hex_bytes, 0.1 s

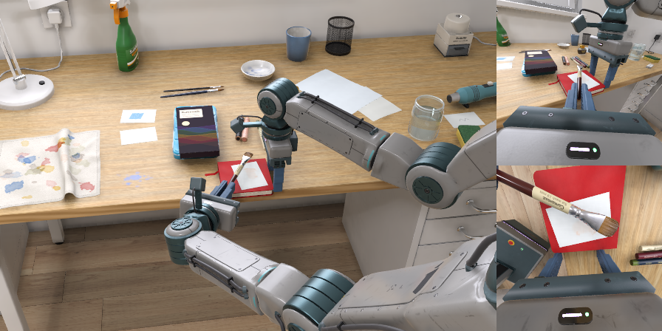R 72 858 1039, 0 100 0, -15 0 99, 67. L -34 815 946, 33 17 93, 94 0 -34, 7. Camera 874, 1 62 78, 100 -1 0

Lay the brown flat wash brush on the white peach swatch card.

85E7DE7AB8008008006B3800800800800800800FFF
